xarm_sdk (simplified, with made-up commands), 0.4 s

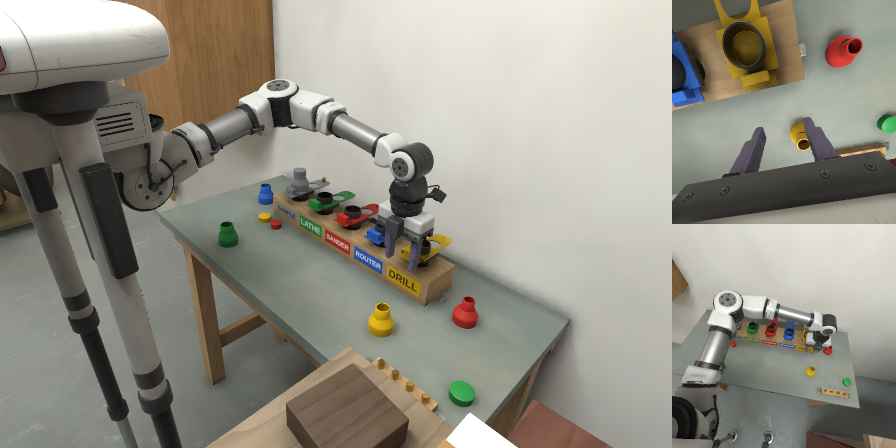R 595 -389 139, 4 0 -100, -12 -99 0, 53. Base. Camera -78 -742 640, 68 54 -49, 64 -77 3
arm.set_servo_cartesian([594.7, -388.6, 139.1, -179.8, -2.4, -6.7])
arm.set_gripper_position(407)
base.move(0.0, 0.0, 0.0)

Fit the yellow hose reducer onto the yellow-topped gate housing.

arm.set_servo_cartesian([520.5, -402.6, 102.6, -180.0, -0.2, -6.6])
base.move(0.0, 0.1, 0.0)
